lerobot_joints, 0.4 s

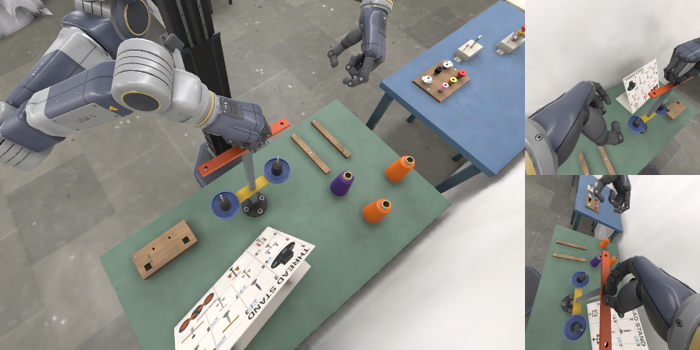R joints 60 85 -66 111 102 -79 -11, 411 -148 449, -2 0 -100, 46 89 -1, 23, tips 14 28 124, 23 66 125, 6 66 125, -10 40 63, -21 39 57. L joints 62 64 -59 119 85 -77 45, 414 105 463, -16 -60 -79, -96 27 0, 23, tips 17 -20 107, 17 -73 108, 6 -44 74, -10 -40 66, -21 -39 60. Torso joints 690. Base. Camera 657 -282 900, -33 23 -92, 61 79 -1
{"right_j1.pos": 60.1, "right_j2.pos": 84.6, "right_j3.pos": -65.9, "right_j4.pos": 110.6, "right_j5.pos": 101.6, "right_j6.pos": -78.8, "right_j7.pos": -11.1, "right_grip.pos": 24, "right_thumb_x.pos": 14.2, "right_thumb_y.pos": 27.8, "right_thumb_z.pos": 123.7, "right_index_x.pos": 23.5, "right_index_y.pos": 65.9, "right_index_z.pos": 124.9, "right_middle_x.pos": 6.1, "right_middle_y.pos": 66.3, "right_middle_z.pos": 124.8, "right_ring_x.pos": -9.5, "right_ring_y.pos": 40.2, "right_ring_z.pos": 63.2, "right_little_x.pos": -20.7, "right_little_y.pos": 39.3, "right_little_z.pos": 56.7, "left_j1.pos": 62.1, "left_j2.pos": 64.1, "left_j3.pos": -59.5, "left_j4.pos": 119.1, "left_j5.pos": 85.4, "left_j6.pos": -76.9, "left_j7.pos": 45.2, "left_grip.pos": 24, "left_thumb_x.pos": 16.6, "left_thumb_y.pos": -20.5, "left_thumb_z.pos": 107.0, "left_index_x.pos": 17.0, "left_index_y.pos": -73.1, "left_index_z.pos": 107.9, "left_middle_x.pos": 6.2, "left_middle_y.pos": -43.7, "left_middle_z.pos": 73.8, "left_ring_x.pos": -10.2, "left_ring_y.pos": -40.2, "left_ring_z.pos": 65.9, "left_little_x.pos": -21.2, "left_little_y.pos": -38.6, "left_little_z.pos": 59.8, "t1.pos": 690.4, "forward.pos": 0.0, "left.pos": 0.0, "turn_left.pos": 0.0}

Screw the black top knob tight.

{"right_j1.pos": 58.4, "right_j2.pos": 94.0, "right_j3.pos": -68.8, "right_j4.pos": 124.3, "right_j5.pos": 78.2, "right_j6.pos": -81.0, "right_j7.pos": 49.6, "right_grip.pos": 9, "right_thumb_x.pos": 17.7, "right_thumb_y.pos": 44.4, "right_thumb_z.pos": 119.0, "right_index_x.pos": 22.5, "right_index_y.pos": 57.7, "right_index_z.pos": 122.9, "right_middle_x.pos": 5.5, "right_middle_y.pos": 56.7, "right_middle_z.pos": 122.1, "right_ring_x.pos": -9.5, "right_ring_y.pos": 40.2, "right_ring_z.pos": 59.6, "right_little_x.pos": -20.5, "right_little_y.pos": 39.4, "right_little_z.pos": 53.4, "left_j1.pos": 62.1, "left_j2.pos": 63.8, "left_j3.pos": -59.7, "left_j4.pos": 119.0, "left_j5.pos": 85.1, "left_j6.pos": -76.8, "left_j7.pos": 44.9, "left_grip.pos": 24, "left_thumb_x.pos": 16.5, "left_thumb_y.pos": -20.5, "left_thumb_z.pos": 107.0, "left_index_x.pos": 17.2, "left_index_y.pos": -72.7, "left_index_z.pos": 107.8, "left_middle_x.pos": 6.2, "left_middle_y.pos": -43.7, "left_middle_z.pos": 73.9, "left_ring_x.pos": -10.3, "left_ring_y.pos": -40.5, "left_ring_z.pos": 65.4, "left_little_x.pos": -20.9, "left_little_y.pos": -38.6, "left_little_z.pos": 59.8, "t1.pos": 691.7, "forward.pos": 0.0, "left.pos": 0.1, "turn_left.pos": 0.0}
